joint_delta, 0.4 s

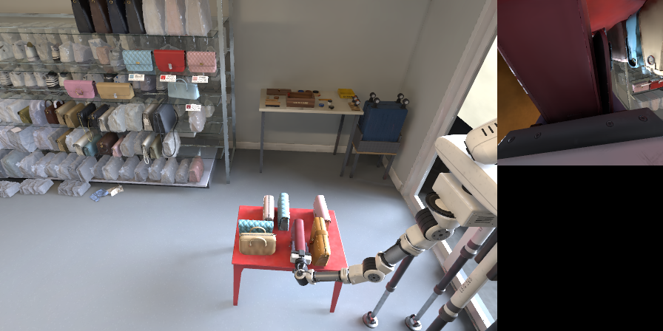R joints 3 17 13 47 -96 -79 121, 658 -310 617, -6 -100 -6, 100 -7 7, 64. Torso joints 679. Base. Camera 939 746 1969, 2 -81 -59, -100 -3 1

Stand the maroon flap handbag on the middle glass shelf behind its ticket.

R481446494623523514425490 B500500500
